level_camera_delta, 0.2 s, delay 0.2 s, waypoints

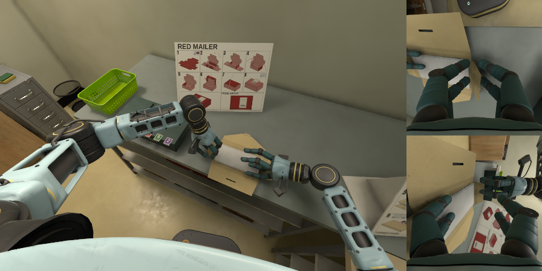R 165 537 262, -84 37 40, -35 -93 13, 78, tips 19 -46 131, 19 48 131, -19 48 131, -19 -46 131. L 27 560 320, 27 95 -12, -87 30 39, 13, tips 19 15 131, 19 -15 131, -19 -15 131, -19 17 131. Base. Head 10 54. Camera 1396, 0 81 58, 100 0 0

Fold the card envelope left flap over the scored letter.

R501502500500500500505t500495500i500500500m500500500r500494499 L502506498512500527487t500492500i500508500m500508500r500497500 B500500500 E503500
